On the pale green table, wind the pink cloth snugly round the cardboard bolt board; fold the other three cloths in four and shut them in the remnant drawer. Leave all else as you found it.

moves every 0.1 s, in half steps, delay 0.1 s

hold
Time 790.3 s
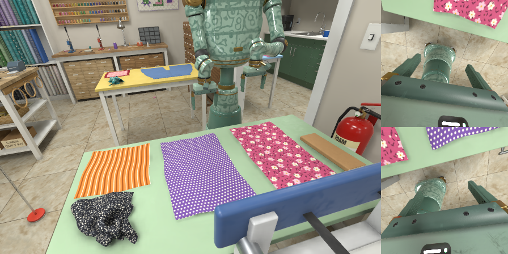C531 R519606476501600499403501476110e520556549 L586595501500600501403500476110e636547553

R500498500 L500498500
hold
Re497508500 Le502506499
hold
Re494516499 Le500514497
Re493520498 Le502518496
Re493524498 Le502520496
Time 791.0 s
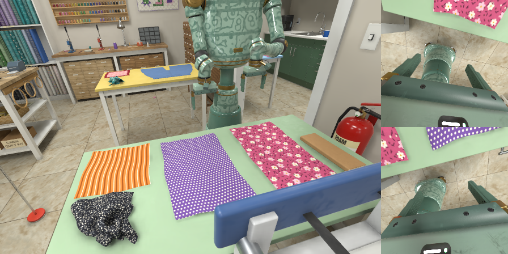C531 R519606476501600499403500476110e519558549 L586595501500600501403500476110e636548553

Re492522496 Le502518493
Re489526496 Le502522493
R500498500e485528494 Le502524490
Re484530493 Le504524489
Re480532491 L500498500e504524486
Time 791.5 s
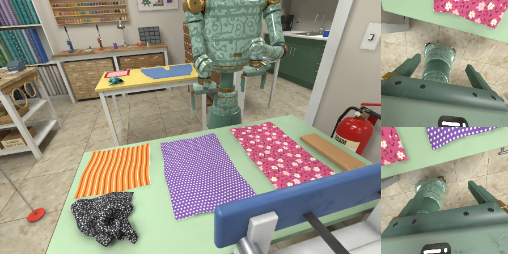C531 R519606476501600499403500476110e516565548 L586595501499600500403500476110e637554551

R500498500e475532489 Le506524485
Re471534487 Le507524481
Re466534484 Le511522478
Re458532480 Le514518473
R500498497e441528476 Le517514470
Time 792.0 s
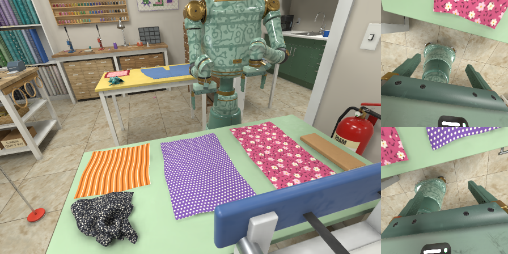C531 R519606476501600499403500476110e509574545 L586595501500600500403500476110e639561546

R500498497e414520468 Le517512468
Re403512464 Le522510467
Re414506462 Le520506465
Re429504465 Le520504465
Re444504466 Le517504468
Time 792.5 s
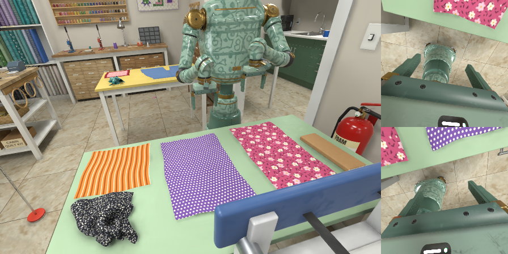C531 R519606476500600499403500475110e488579536 L586595501500600500403500476110e644564538

Re453504469 Le516504469
R500500500e461504472 Le514502470
Re468504474 L498500501e514500473
Re472504476 Le511500475
Re477504478 L500500503e509502480
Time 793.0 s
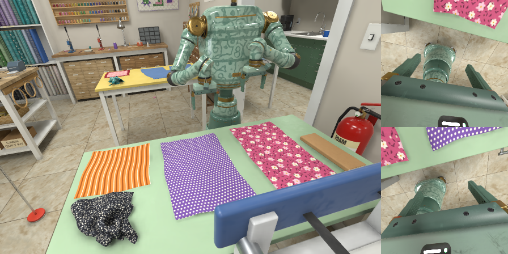C531 R519606476500600500403500475110e476580527 L586595501500600500403500476110e648565529

Re480504483 Le507502481
Re484502484 Le507500484
Re487502487 Le506500485
hold
Re491502492 Le504502492
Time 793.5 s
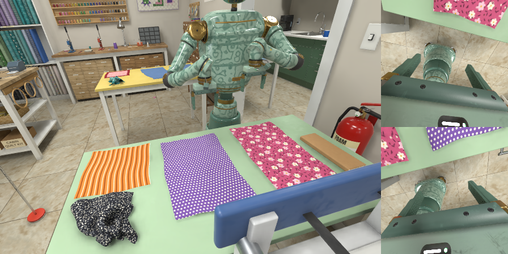C531 R519606476501600500403500475110e471581522 L586595501500600501403500476110e650565524

L500502500
R500502500 L500502500
hold
hold
hold
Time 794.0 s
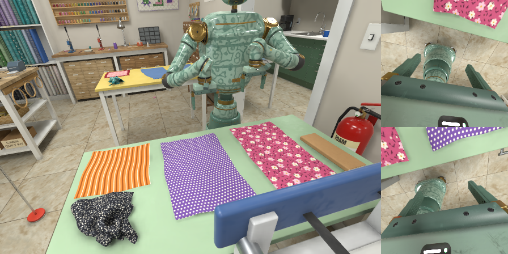C531 R519606476501600500403501475110e470581521 L586595501500600501403500476110e650565523

hold
R501500502
B502499500
B505498500
B509498500
B512497500
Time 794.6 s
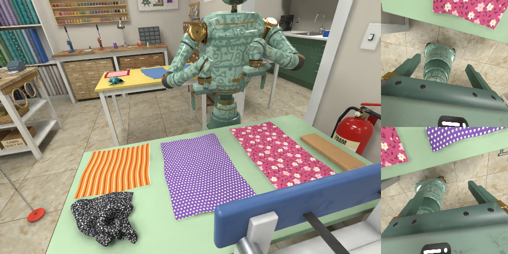C531 R519606475501600500403501475110e470581520 L586595500500600501403500476110e650565522

B514495500
B516494500
B519494501
B521494501
B523493500
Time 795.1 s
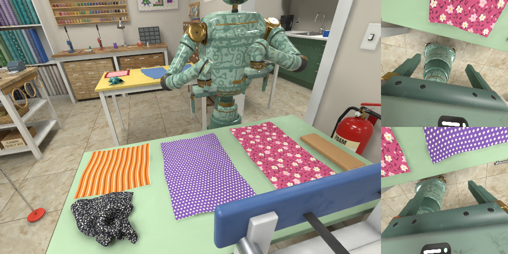C531 R518606465501600500403501475110e469581511 L585595491500600501403500476110e650565513

B525492500
B527491500
B528491500
B528491501
B529491501
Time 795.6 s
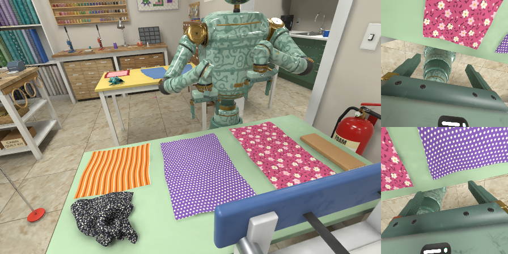C531 R518606450501600500403501475110e468581496 L584595475500600501403500476110e649565498

B529491500
B529491500
B529491501
B528491501
B527491500
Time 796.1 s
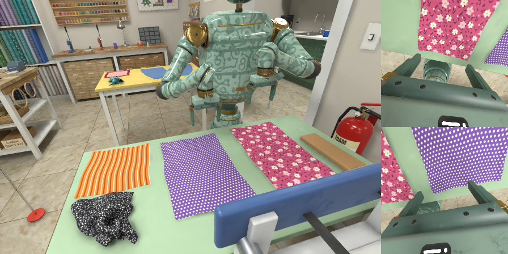C531 R517606433501600500403501475110e468581479 L584595458500600501403500476110e648565482

B526492500
B524493500
B522493500
B520493501
B518494501
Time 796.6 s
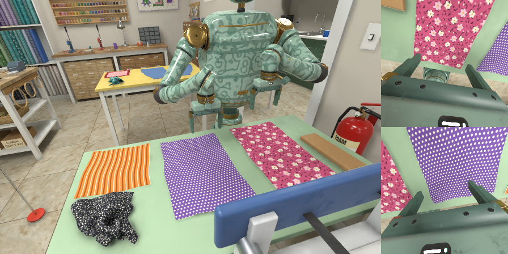C531 R516606419501600500403501475110e467581464 L583595444500600501403500476110e647565467

B515495500
B512496500
B510497500
B507498500
B503499500
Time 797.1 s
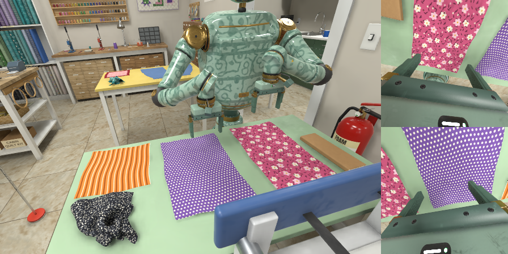C531 R516606411501600500403501475110e466581456 L582595437500600501403500476110e647565459

hold
hold
R511500485494500499460 L531506487e528498508
R523500471490500498460 L564514473e552494519
R527500467490500498460 L575516469e559490521
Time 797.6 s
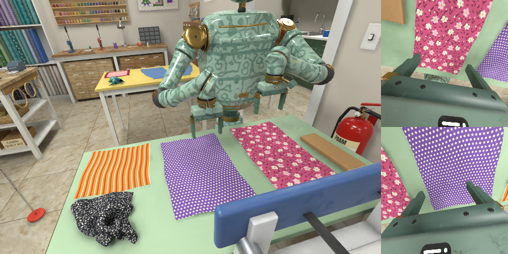C531 R517606408501600497403501475087e467582455 L587596434500600501403500476110e649565459

R527498467487500497479 L572514471e555490522
R526500468487500497500 L571514470
R524500467487502497500 L573514468
R527500467490502498500 L574516470499498498500
R527500467490500498500 L574516470
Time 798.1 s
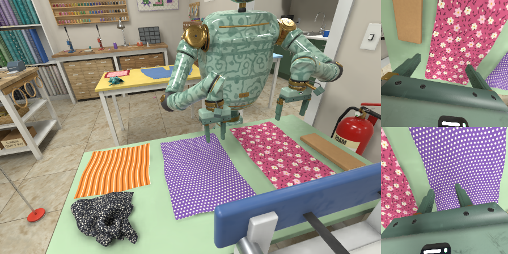C531 R525606399504599487403500476050e477586452 L607601426499600501403500475110e663564466

R526500468487500497500 L571516470e517516527
R524498467487500497500 L569516471e510518525
R526500468487500497500 L571516470e511514522
R526500468487500497500e551518505 L571514470e510510518
R526500468489500496500 L571514470e507510515
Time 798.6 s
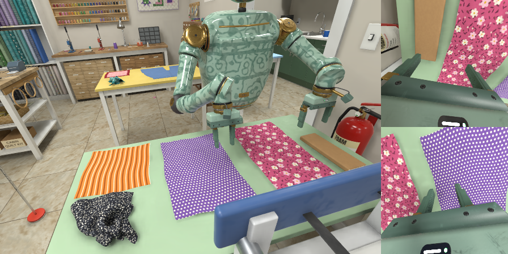C531 R532607390506597477403500475050e487589451 L627605417500600501403500475110e668568473

R526500468487500497500 L571514470e503508510
R524500467489502499500e554510505 L571514470
R524498470490502498500e559510508 L567514471
R516498484493500498500 L540510482
R505500496 L512502495
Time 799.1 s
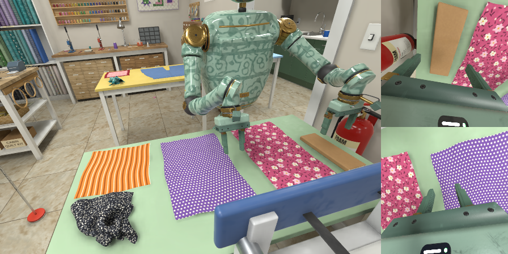C531 R539606381508594468403500476050e502592453 L646610409499600501403500475110e668570476

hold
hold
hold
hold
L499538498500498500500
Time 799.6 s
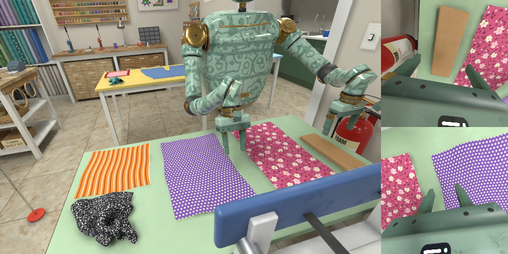C531 R539607381508594467403500476050e504593453 L647610409500600500403500475110e668570476

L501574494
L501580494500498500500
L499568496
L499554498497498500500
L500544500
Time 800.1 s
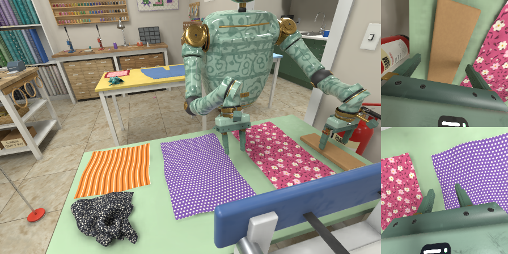C531 R539607381508594467403500476050e504593453 L647627408500600501404500473110e663576477

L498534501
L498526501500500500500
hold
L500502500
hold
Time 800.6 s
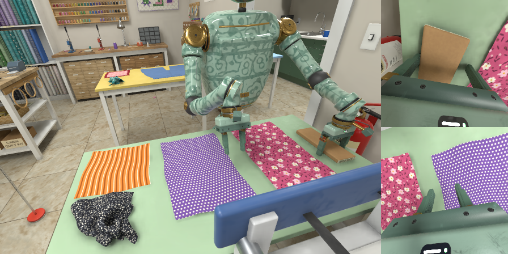C531 R539607381508594467403500476050e504593453 L647634408500600500404500473110e661579478

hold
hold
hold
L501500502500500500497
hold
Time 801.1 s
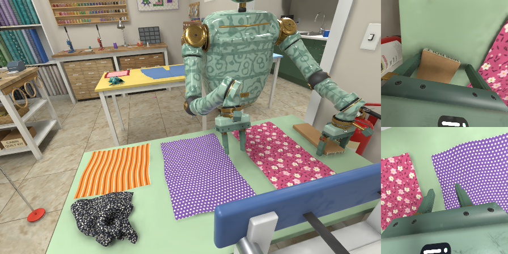C531 R539607381508594467403500476050e504593453 L647634407500600500404500473109e661579478

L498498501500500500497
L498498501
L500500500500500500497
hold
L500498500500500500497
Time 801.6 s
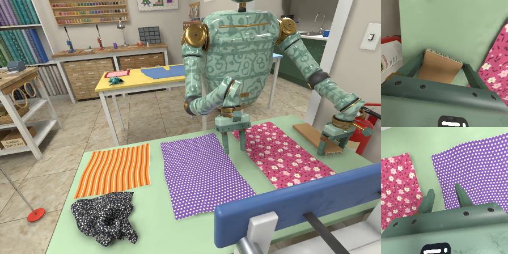C531 R539606381508594467403500476050e504593453 L647634408500600500404500473101e661579478

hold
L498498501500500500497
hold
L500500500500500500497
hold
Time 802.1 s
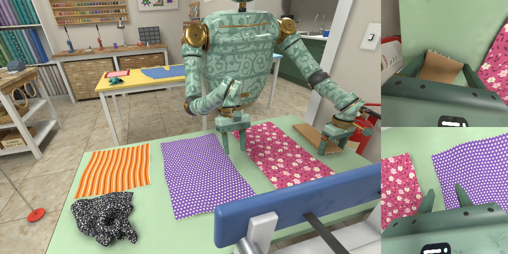C531 R539606381508594467403500476050e504593453 L647634408500600500404500473092e661578478

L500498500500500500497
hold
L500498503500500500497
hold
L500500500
